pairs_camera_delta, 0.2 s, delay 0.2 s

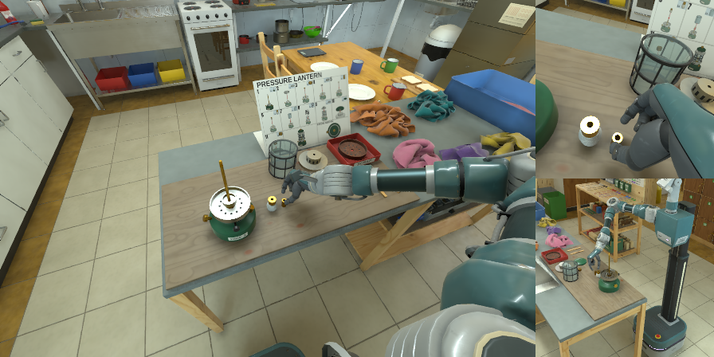R 59 56 697, -41 66 63, -18 -73 66, 16, tips 15 24 124, 16 69 125, 6 43 74, -10 40 67, -21 39 59. Base. Head -20 48. Camera 621, 0 -67 -74

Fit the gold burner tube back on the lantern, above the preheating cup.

position x=-1 y=+11 z=+14 rotation rx=+0.0 ry=+0.1 rz=+0.0 grip=-3 thumb thumb_x=+0 thumb_y=+3 thumb_z=+0 index index_x=+0 index_y=-3 index_z=+0 middle middle_x=+0 middle_y=+0 middle_z=-1 ring ring_x=+0 ring_y=+0 ring_z=-1 little little_x=+0 little_y=+0 little_z=-1 | base forward=+0 left=+0 turn_left=+0.0
